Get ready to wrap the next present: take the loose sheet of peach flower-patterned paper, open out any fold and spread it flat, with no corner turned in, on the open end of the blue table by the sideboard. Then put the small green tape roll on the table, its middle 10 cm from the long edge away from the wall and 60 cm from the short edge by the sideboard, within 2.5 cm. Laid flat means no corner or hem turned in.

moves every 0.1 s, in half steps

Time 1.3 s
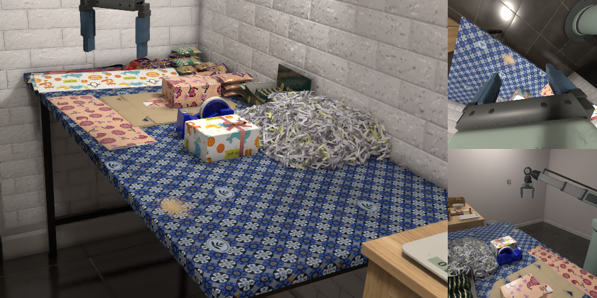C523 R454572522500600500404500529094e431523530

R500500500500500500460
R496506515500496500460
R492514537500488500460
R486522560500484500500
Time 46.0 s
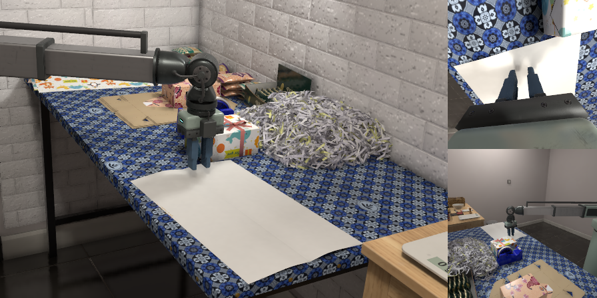C523 R494648570500600500589500546024e469590572

R500454500
R501432508
R502420520500502500500
R505424539500504500500
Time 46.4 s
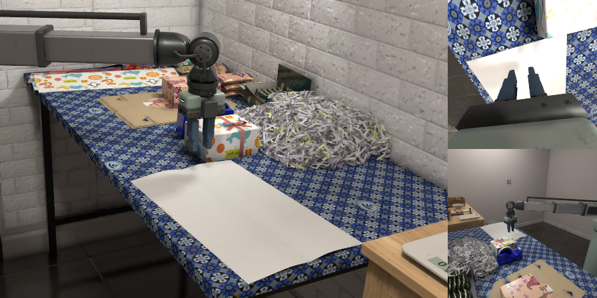C523 R494635572500600500589500546031e470578573

R507434559500504500500
R508454577500504500500
R508470590500504500500
R509488593500504500500
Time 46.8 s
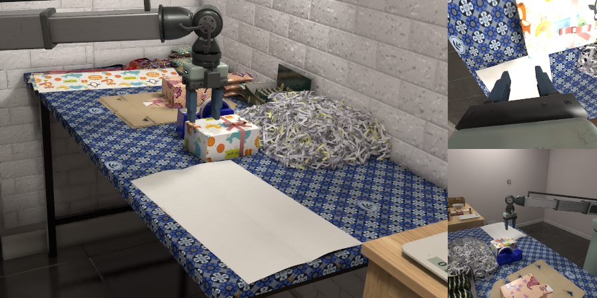C523 R496624587500600500590500543052e471569588

R509496596500504500500
R509502596500504500500
R510504594
R509506583503504500500
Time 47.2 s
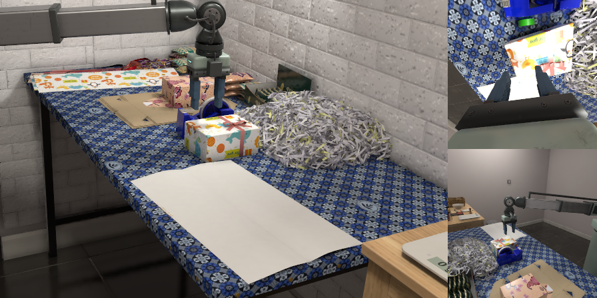C523 R498624608500600499591500541052e473569607

R506504571503504500500
R504502554500504500500
R503502538
R502502517500502500500
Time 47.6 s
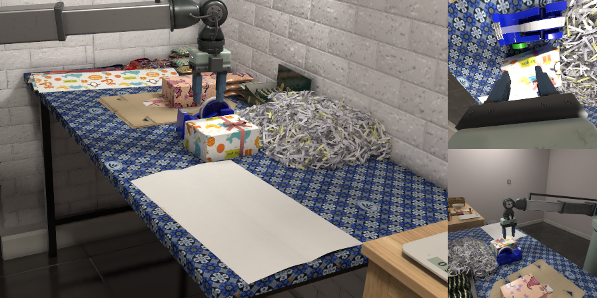C523 R499624620500600500592500538052e474569617

hold
R500500500
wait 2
R494508511
R488518521
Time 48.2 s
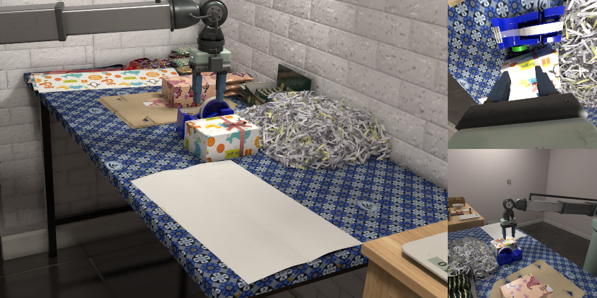C523 R498625622500600500593500538052e473570619

R488526526
R487532523502502501500
R491538518
R494542511
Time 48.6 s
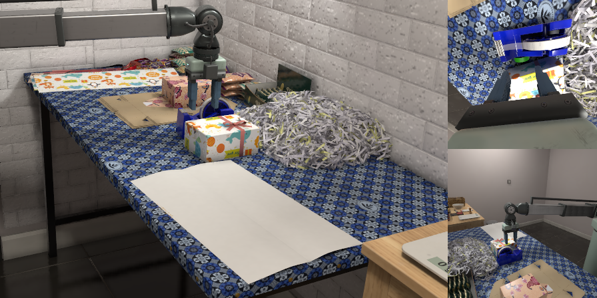C523 R496632627500600500593500537052e471576622

R498546506
R499544502
R500546500
R500546500
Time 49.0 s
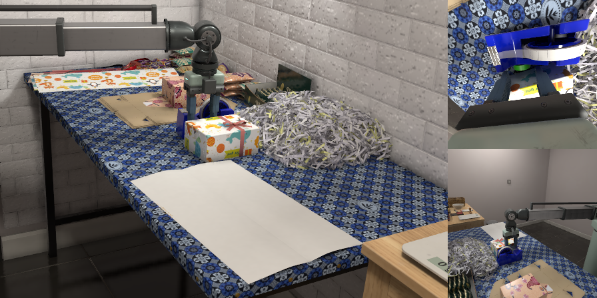C523 R495642628500600501593500537052e471585623

R500540500
R500534500
R500526500
R500520500
